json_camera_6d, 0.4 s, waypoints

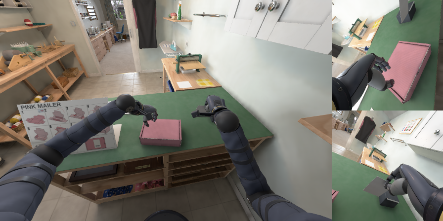R 213 -17 591, 3 24 97, 15 -96 24, 0, tips 16 47 122, 17 55 124, 7 45 63, -10 43 56, -22 42 51. L -85 64 614, -2 73 68, -58 55 -60, 33, tips 15 -23 124, 21 -71 125, 4 -71 125, -12 -72 121, -27 -74 109. Base. Head -3 42. Camera 605, 0 -74 -67
{"right": {"position": [0.213, -0.017, 0.591], "rotation": [-0.988, -0.138, 0.070, 0.151, -0.960, 0.237], "gripper": 0.000, "thumb": [0.016, 0.047, 0.122], "index": [0.017, 0.055, 0.124], "middle": [0.007, 0.045, 0.063], "ring": [-0.010, 0.043, 0.056], "little": [-0.022, 0.042, 0.051]}, "left": {"position": [-0.085, 0.064, 0.614], "rotation": [0.812, 0.410, -0.415, -0.583, 0.545, -0.603], "gripper": 0.033, "thumb": [0.015, -0.023, 0.124], "index": [0.021, -0.071, 0.125], "middle": [0.004, -0.071, 0.125], "ring": [-0.012, -0.072, 0.121], "little": [-0.027, -0.074, 0.109]}, "base": [0.000, 0.000, 0.000], "head": [-0.053, 0.731]}

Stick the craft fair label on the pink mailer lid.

{"right": {"position": [0.138, 0.007, 0.565], "rotation": [-0.990, -0.113, 0.080, 0.125, -0.979, 0.163], "gripper": 0.000, "thumb": [0.019, 0.072, 0.107], "index": [0.023, 0.022, 0.103], "middle": [0.007, 0.045, 0.063], "ring": [-0.010, 0.042, 0.056], "little": [-0.021, 0.042, 0.051]}, "left": {"position": [-0.097, 0.051, 0.623], "rotation": [0.762, 0.463, -0.453, -0.647, 0.511, -0.566], "gripper": 0.033, "thumb": [0.015, -0.022, 0.124], "index": [0.021, -0.071, 0.125], "middle": [0.004, -0.071, 0.125], "ring": [-0.012, -0.072, 0.121], "little": [-0.027, -0.074, 0.109]}, "base": [0.000, 0.000, 0.000], "head": [-0.053, 0.731]}
